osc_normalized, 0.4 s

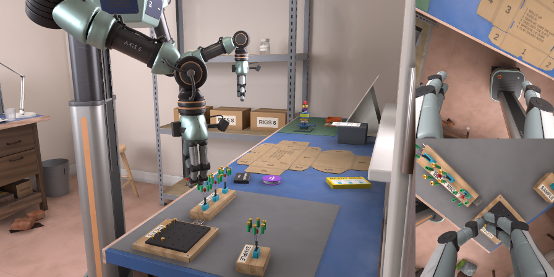R 295 -510 118, 0 0 -100, 43 -90 0, 0, tips 0 -9 145, 12 6 146, -12 9 147. L 420 312 209, 0 0 -100, 0 -100 0, 126, tips 0 75 145, 12 -74 147, -12 -74 147. Base. Camera 383 -1301 389, -7 97 -22, 100 6 -3

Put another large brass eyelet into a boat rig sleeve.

[0.207, 0.515, 0.015, 0.005, 0.003, -0.241, 1.00, 0.000, 0.000, 0.000, 0.000, 0.000, 0.000, 0.000, 0.000, 0.000, 0.000, 0.000, 0.000, 0.000, 0.000, 0.000, -1.00, 0.000, 0.000, 0.000, 0.000, 0.000, 0.000, 0.000, 0.000, 0.000, 0.000, 0.000, 0.000]
